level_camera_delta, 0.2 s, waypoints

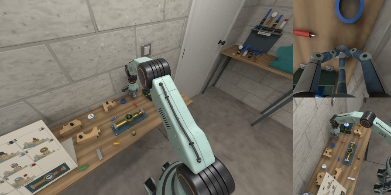R -110 635 634, -3 100 5, -26 -6 96, 17, tips 0 -16 147, 14 8 147, -15 8 146. Base. Camera 655, 0 73 69, 100 0 0

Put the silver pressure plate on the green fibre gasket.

R501496499500500500484t500509496i488493494m511494495 B500500500
